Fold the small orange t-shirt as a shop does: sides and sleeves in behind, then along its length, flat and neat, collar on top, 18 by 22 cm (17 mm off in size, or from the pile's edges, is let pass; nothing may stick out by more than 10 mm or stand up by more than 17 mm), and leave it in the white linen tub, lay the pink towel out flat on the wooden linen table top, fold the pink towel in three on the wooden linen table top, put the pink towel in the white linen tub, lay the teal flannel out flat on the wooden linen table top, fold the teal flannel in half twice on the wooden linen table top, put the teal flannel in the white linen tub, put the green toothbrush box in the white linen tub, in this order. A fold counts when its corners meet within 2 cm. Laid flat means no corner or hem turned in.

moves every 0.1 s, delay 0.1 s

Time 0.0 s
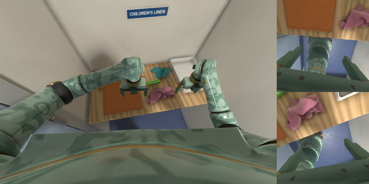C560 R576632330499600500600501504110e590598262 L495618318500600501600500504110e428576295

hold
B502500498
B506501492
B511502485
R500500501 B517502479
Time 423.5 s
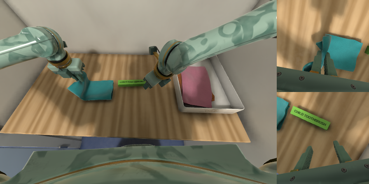C560 R515593318479595525577500564056e592509303 L429593325495599511600504503009e376538272

L508494499500500505500
L507495500500500504500
L504497500
hold
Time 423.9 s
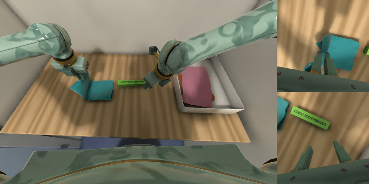C560 R515593318479595525577500564056e592509303 L432591326489599510599511504009e380536277

hold
hold
hold
L504501499500500501500
L508502499501500502500
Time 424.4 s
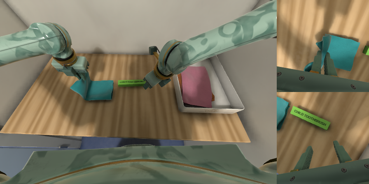C560 R515593318479595525577500564056e592509303 L432591325489599510599510504009e380536277

L510503500501500503500
L511503500500500504500
L512504500500500504500
L514505500500500504500
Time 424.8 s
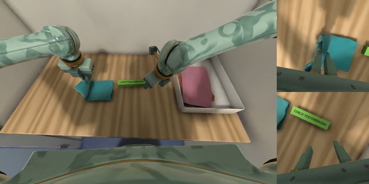C560 R515593318479595525577500564056e592509303 L437593326485598511599515504009e383536281

L515506500500500505500
L516507500500500506500
L516508500501501506500
L515508500501501506500
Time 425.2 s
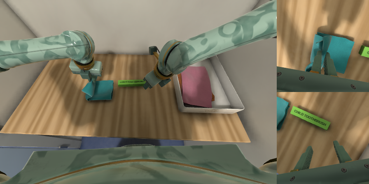C560 R515593318479595525577500564056e592509303 L444596326477597511597523504009e390536288

L514509500500500505500
L513510500500500504500
L512510499500500504500
L511510499501500504500
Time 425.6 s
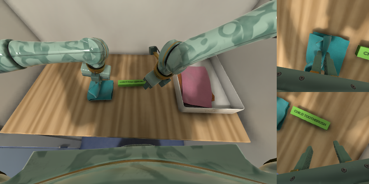C560 R515593318479595525577500564056e592509303 L449600326470595511595530504009e398536294

L510509499501500503500
L508509499500500503500
L507509500
L506508500500500502500
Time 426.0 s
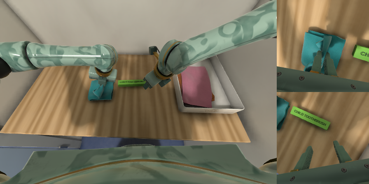C560 R515593318479595525577500564056e592509303 L454604326466593511594534504009e405538297

L504506500500500502500
L503505499500500502500
L502505499
L501504500501500501500
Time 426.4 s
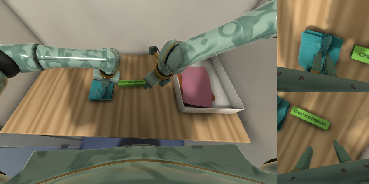C560 R515593318479595525577500564056e592509303 L455607326463592511593537504009e408540299

L501502500
hold
L500500499
hold
hold
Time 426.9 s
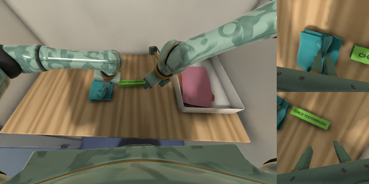C560 R515593318479595525577500564056e592509303 L456608326463592512593537504009e409540299

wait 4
L500500500
L501501500
L502502500
L502502500500500500510
L503502500499500495500
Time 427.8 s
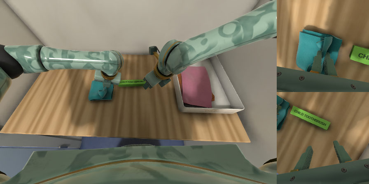C560 R515593318479595525577500564056e592509303 L456609326463592512593537504012e409541299

L505501499499500490511
L506501499500500487500
L507500500500500487512
L507500500500500487500
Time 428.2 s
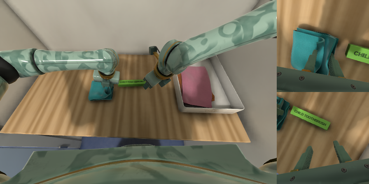C560 R515593318479595525577500564056e592509303 L458610326476597511597523504041e405543297

L507499500500500487510
L506498500500500487500
L506498499499500488500
L504499499500500492500
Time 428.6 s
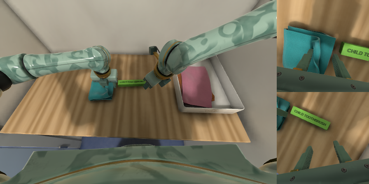C560 R515593318479595525577500564056e592509303 L461609327495599511600505504052e399547292

hold
L500499500
hold
hold
L500499500500500499500
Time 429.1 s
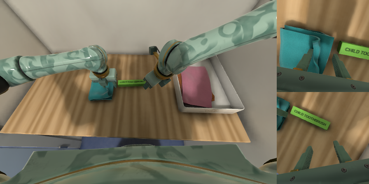C560 R515593318479595525577500564056e592509303 L462609326500599511600500504052e396548290

L501499500499500498500
L502499501499499497500
L502499501500498496500
L503499501500499495500
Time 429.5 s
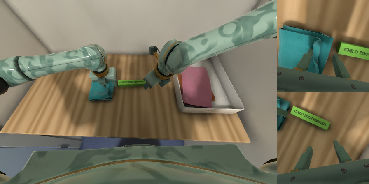C560 R515593318479595525577500564056e592509303 L462609327503599510600496505052e396548290

L504499502500499494500
L506500503500499495500
L507500503500499496500
L509499504
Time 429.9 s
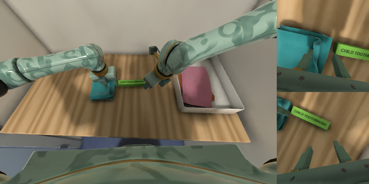C560 R515593318479595525577500564056e592509303 L464609328510599510599489507052e395550288

L511500504
L511500504
L510500503
L509499503
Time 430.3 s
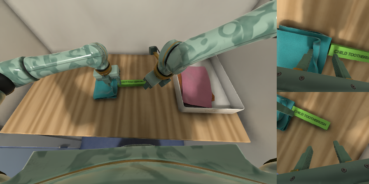C560 R515593318479595525577500564056e592509303 L468609330511599510599488507052e398550290

L508499502
L506499501
L504499501
L504499501
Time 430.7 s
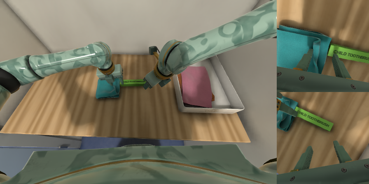C560 R515593318479595525577500564056e592509303 L471609331511599510599488507052e401551292

L504500500
hold
hold
hold
L500498500500500498500
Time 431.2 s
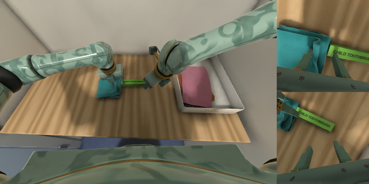C560 R515593318479595525577500564056e592509303 L473609331511599510599488507052e402551293

L500497500500500496500
L500496500500500493500
L501496500500500492500
L502495501499499490500
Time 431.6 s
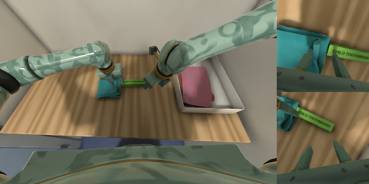C560 R515593318479595525577500564056e592509303 L473608331517598510598482507052e400551291

L503495501499500489500
L503495501500500489500
L503494500500500490500
L503495500500500492500
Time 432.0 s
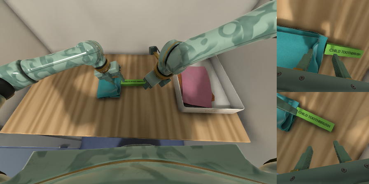C560 R515593318479595525577500564056e592509303 L474606332532594509594468507052e395554287

L504496500500500493500
L504497500500500495500
L503497500500500496500
hold
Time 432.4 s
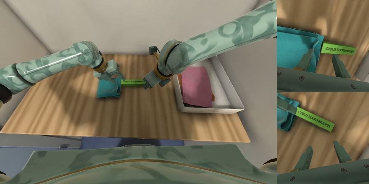C560 R515593318479595525577500564056e592509303 L475604332541591509591458507052e393555285

hold
L501500500500500501500
L502500500500500502500
L504500500500500504500
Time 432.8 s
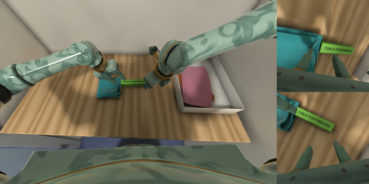C560 R515593318479595525577500564056e592509303 L476604332543590509590457507052e393555285

L504501501500500505500
L505502501500500506500
L505502501500500506500
L505502501501500507500
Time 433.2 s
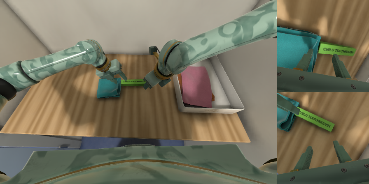C560 R515593318479595525577500564056e592509303 L477605333536593509593463508052e397554288

L505503500501500508500
L505504500500500508500
L503504501500500507500
L502503501501500505500
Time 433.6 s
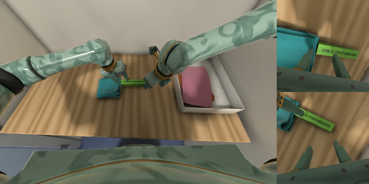C560 R515593318479595525577500564056e592509303 L479606333526596509596473507052e402553293

L502502500501500504500
L501504499500500503500
L501505500500500503500
L500505500
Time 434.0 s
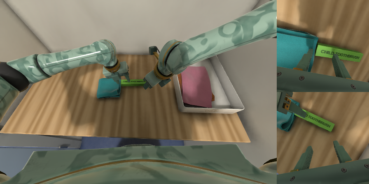C560 R515593318479595525577500564056e592509303 L480608333520598510598480507052e405552295

L500504499500500502500
hold
hold
hold
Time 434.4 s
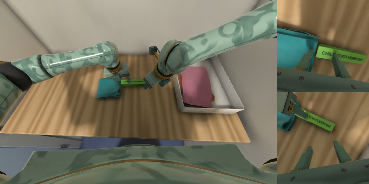C560 R515593318479595525577500564056e592509303 L480610333517598510598483507052e407552295

L500497499
L499494499
L499491500
L499489500
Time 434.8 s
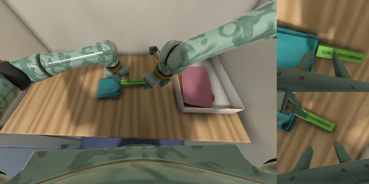C560 R515593318479595525577500564056e592509303 L480608333517598510598483507052e406552295

L498488499
L496489499
R498500501500497499500 L495492499
R496501503500495499500 L493495498500500499500
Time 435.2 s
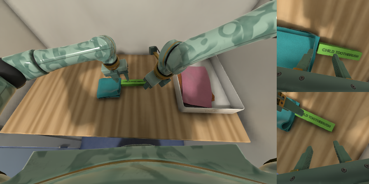C560 R515593318479595525576500565056e592509303 L479603333517598510598483507052e405549296

R494501504499493498500 L489498497500500498500
R493501505499491498500 L485499497501500497500
R492502506499489498500 L480499496501501496500
R492502507499488497500 L475499495501501496500
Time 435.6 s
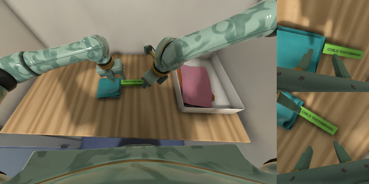C560 R512594320479595521568499573056e590510304 L474603332520597511598479507052e400549293

R490502509498486497500 L472500494500500496500
R488502510498484497500 L470500494500500497500
R488503510498484496500 L470500494500500497500
R488503511499483496500 L472500495
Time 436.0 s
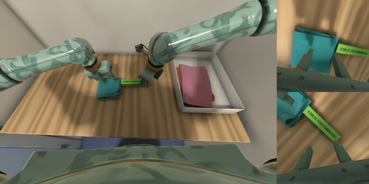C560 R508595324479597514550498587056e586512306 L461603330525596511596474506052e389549284

R488502511499483496500 L475500495500501498500
R489503510498484497500 L478500496501501498494
R490502509498485497500 L480500496
R491502508499487497500 L483500496500500499500
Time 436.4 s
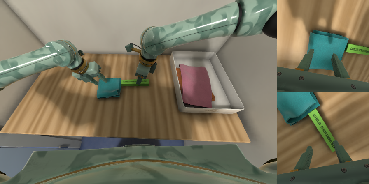C560 R503597329482598506527499596056e579516309 L451603328528595512596471505046e381548275

R493501507499489498500 L490499498
R494501505499491498500
R495501505500492498500
R496501504500494499500
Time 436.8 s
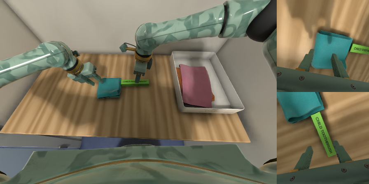C560 R499597332485599502511500599056e574519310 L447603327529595512595470505046e378547271

R498500502500497499500
hold
hold
hold
R500500500
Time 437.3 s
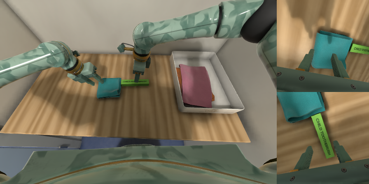C560 R498598333486599501507500600056e572520311 L447603327529595512595470505046e378547271

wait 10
L499502499
L499504499
L500506499500499499500
L500507499
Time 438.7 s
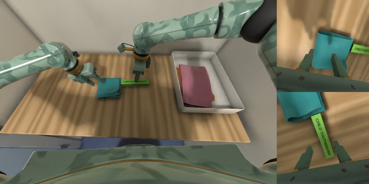C560 R498598333486599501507500600056e572520311 L447604327529595512595470505046e378548271

L500509499
L500510499499499500500
L500511499499499499500
L500511499500499499500
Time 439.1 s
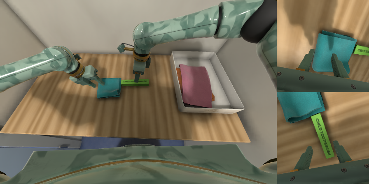C560 R498598333486599501507500600056e572520311 L447608327530595512595469507046e378550271

L500509499500499499500
L500508499
L500506499
L499504499500499500500
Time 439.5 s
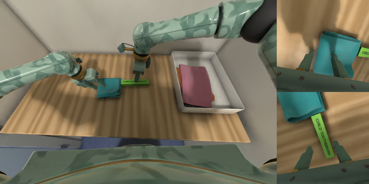C560 R498598333486599501507500600056e572520311 L447612327531594511594468508046e379552270

L500503500
hold
L500503499
hold
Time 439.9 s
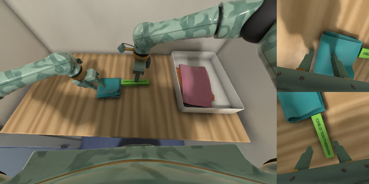C560 R498598333486599501507500600056e572520311 L447613327531594512594468509046e379552270

L500503499500500499496
L501503499500500497500
L502502500500500495490
L504503500500500494500
L505503500501500493485
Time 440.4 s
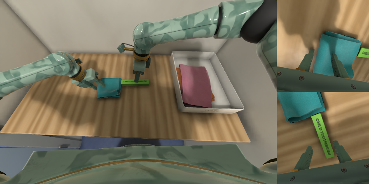C560 R498598333486599501507500600056e572520311 L447612327534593512593465508046e378552269

L505502500501500492500
L505502500501500492493
L506502501501500490500
L505501501501500490500
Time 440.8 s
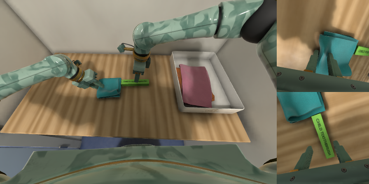C560 R498598333486599501507500600056e572520311 L448613327543589512589456508025e377553267

L504502501501500493500
hold
hold
L506502501500500499495
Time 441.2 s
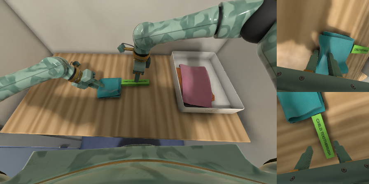C560 R499598333486599501507500600056e572520311 L448612327551585513585448508025e376554264

L508501501500500498490
L506499500
R500499499 L503498499
hold
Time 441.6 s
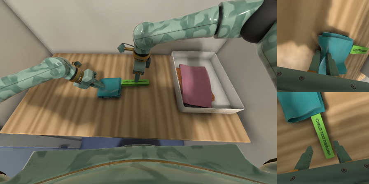C560 R498598333486599501507500600056e572520311 L450612327552585513584447508016e376554265

hold
L500500500500500500494
hold
L500500499
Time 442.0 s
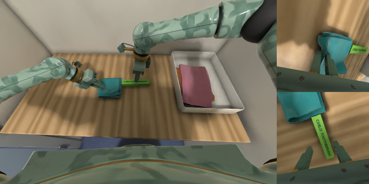C560 R498598333486599501507500600056e572520311 L451612327552584513584447508012e377554265

L500500499501500500494
L500500499500500500494
L501500500500500500495
L501500500500500501495
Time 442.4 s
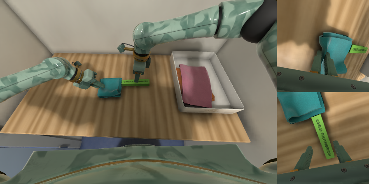C560 R498598333486599501507500600056e572520311 L451612327552584513584447508010e376554265

L500501499500500501495
L500501499500500500500
hold
hold
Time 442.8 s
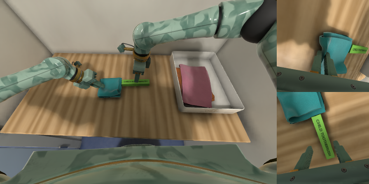C560 R498598333486599501507500600056e572520311 L451612327552584513584447508009e376554265

L501498500
L502496500
L503494499
L504493499
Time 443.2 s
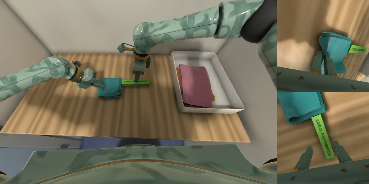C560 R498598333486599501507500600056e572520311 L451611327552584513584447508009e376554265

L504490500
L504488500
L504485500
L504483499
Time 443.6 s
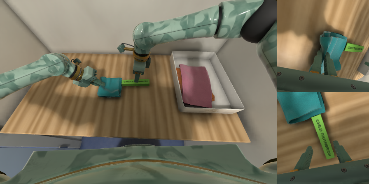C560 R498598333486599501507500600056e572520311 L453607327552585513584447508008e376553266

L503481499
L502479500
L501476500
L501474500
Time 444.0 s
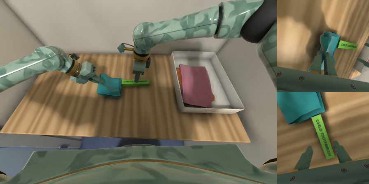C560 R498598333486599501507500600056e572520311 L454599327552585514584447508008e376550267

L502473500
L501473499
L501474499
L501474500
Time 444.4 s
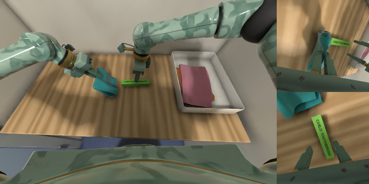C560 R498598333486599501507500600056e572520311 L454588327552585514585447508008e375545268

L501476500
L501479500
L500481500
L500483499
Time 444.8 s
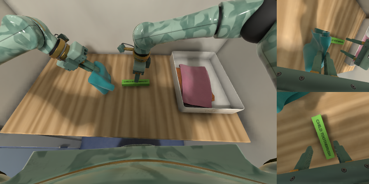C560 R498598333486599501507500600056e572520311 L454578327552585514585447508008e375541269

L500485499
L500488500
L500492500
hold
